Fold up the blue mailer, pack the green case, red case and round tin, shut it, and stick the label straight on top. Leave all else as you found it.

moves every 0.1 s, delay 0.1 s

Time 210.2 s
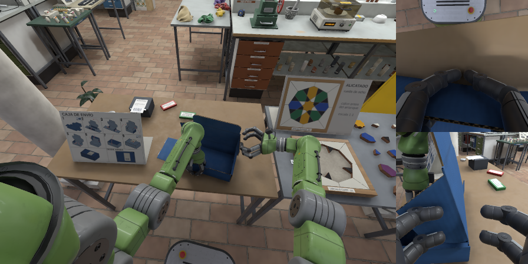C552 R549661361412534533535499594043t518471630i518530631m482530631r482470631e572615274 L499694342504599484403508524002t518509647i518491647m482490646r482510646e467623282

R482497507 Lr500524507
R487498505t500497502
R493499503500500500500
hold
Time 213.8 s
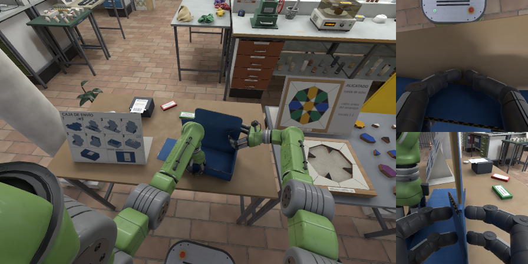C552 R539659367412534532534500594014t518481629i518511630m482513630r482486630e570614279 L499694342504599484403508524002t518509647i518491647m482490646r482509646e467623282

R519501489t500494502i500512500m500509500r500495501
R523500487i500507501m500504501
R528499485t500499500i500502501r500498500
R532500481t500501499i500499500m500499500
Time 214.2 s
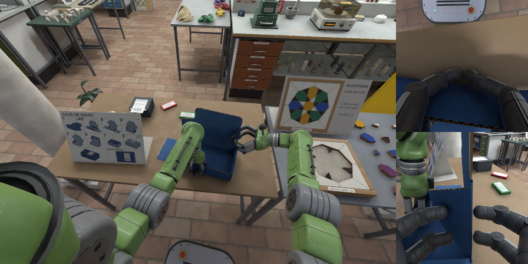C552 R548659362412534532534499594032t518475632i518523630m482522630r482480631e573614276 L499694342504599484403508524002t518509647i518491647m482490646r482509646e467623282

R532501480t500504499i500498500m500499500
R521501486
Rt500503500
hold
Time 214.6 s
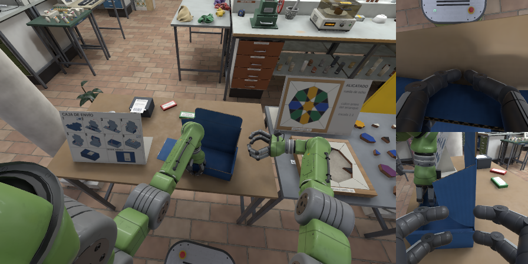C552 R559660356412534532534500594027t518478631i518521630m482521631r482479630e577614273 L499694342504599484403508524002t518509647i518491647m482490646r482510646e467623282

R498499501
hold
R499500500501499499500t500502500i500498500m500497500r500503500 L497512493
R498501496505494494500t500504500i500495500m500495500r500505500 L497504493
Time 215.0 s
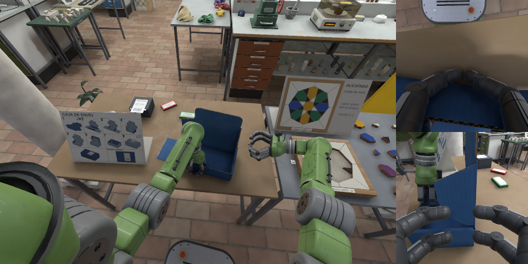C552 R559660356412534532534500594026t518479631i518521630m482521631r482479630e577614273 L499694342504599484403508524002t518509647i518491647m482490646r482509646e467623282

R496501491510489488500t500504500m500495500 L497493493
R494501487515484483500t500504500i500495500m500495500r500505500 L497477494
R492501483518480480500t500503500i500496500m500496500r500504500e490509494 L497461497r500513503
R492500481519478479500t500503500e488509492 L494452501501503498500r500490497
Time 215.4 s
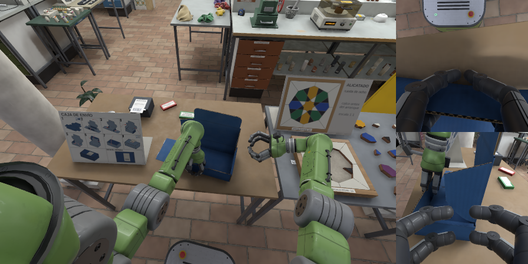C552 R557661351414546523514479597015t518484631i518515630m482515631r482485631e573615269 L498688339503598481403508524002t518509647i518491647m482490646r482530653e466619279

R492501481520477478500t500500499m500498499r500502499e486507490 L490453506504507496500r500481494e495485499
R492502482520477478500t500502498i500495498m500495498r500505498e485506488 L483460514507512493500r500481494e492493499
R493504481519478478500t500500499i500499500m500499500r500501500e491504493 L475469521510517490500r500489496e489502500
R493502482519478478500t500502500i500497499m500497499r500503499 L469475527513521488500
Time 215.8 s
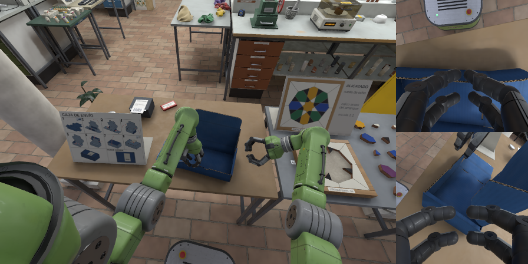C552 R555662343427567513473454585009t518486629i518512630m482511629r482489629e567618264 L493670344509599488408513537002t518509647i518491647m482490646r482513648e463616279

R491502481520478478500t500501501i500502501m500502501r500498501 L467479529515522487500
R491503480520478478500 L470484525514519488500
R491503482518478479500 L476487520512515491500
R486503488515480480500 L487492511507509495500
